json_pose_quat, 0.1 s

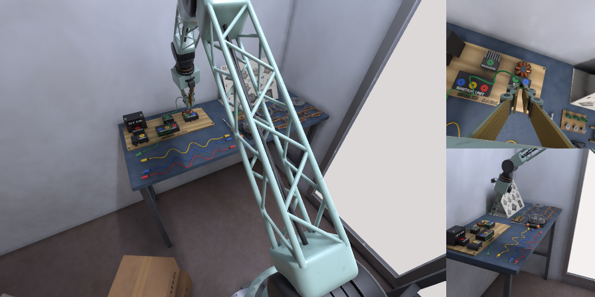R 1063 -118 152, 32 -8 -95, 13 -98 13, 10. Base. Camera 53 172 744, 65 -33 -68, -45 -89 0
{"arm": {"position": [1.063, -0.118, 0.152], "rotation": [0.055, 0.983, 0.077, 0.156], "gripper": 0.010}, "base": [0.000, 0.000, 0.000]}

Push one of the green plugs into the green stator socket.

{"arm": {"position": [1.078, -0.109, 0.135], "rotation": [0.020, 0.977, 0.023, 0.209], "gripper": 0.000}}
